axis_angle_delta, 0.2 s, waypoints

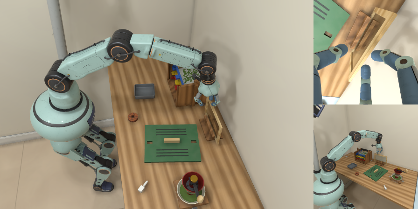R 675 -73 222, 19 4 -98, 96 19 20, 37, tips 0 -42 147, 16 10 147, -16 9 147. Base. Camera 436 -863 1164, -1 63 -77, 100 1 -1

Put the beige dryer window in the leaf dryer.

position: 3.0 -1.2 -0.2; rotation: -0.15 -0.98 -0.14 0.7; gripper: 3.7; thumb: 0.0 -0.1 0.0; index: 0.0 0.0 0.0; middle: 0.0 0.0 0.0
base: 0.0 0.0 0.0
